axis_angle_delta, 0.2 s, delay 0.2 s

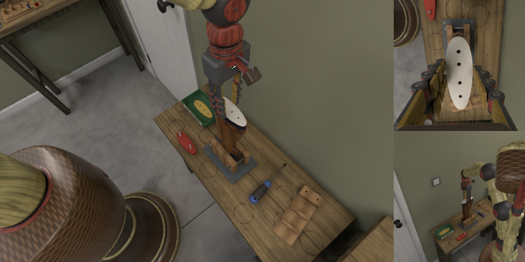R 556 -316 346, 1 0 -100, 96 -27 0, 41. Base. Camera 267 -521 813, 32 40 -86, 62 -78 -13

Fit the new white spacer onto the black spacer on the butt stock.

position: 0.0 0.0 -0.2; rotation: -0.48 -0.87 0.07 0.2; gripper: 3.4
base: 0.0 0.0 0.0
